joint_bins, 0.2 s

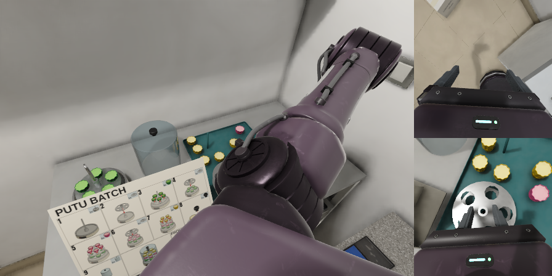R joints 52 114 -131 108 20 -3 -91, 186 -565 70, 51 -15 -85, -27 -96 0, 42. L joints 22 2 15 76 -55 -93 40, 557 264 84, 10 0 -99, 0 -100 0, 110. Torso joints 854. Base. Head -66 45. Camera 86 -77 749, 28 -65 -70, -92 -40 0

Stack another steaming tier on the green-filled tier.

128 128 128 128 128 128 128 33 128 128 128 128 128 128 128 255 128 128 128 128 128 128
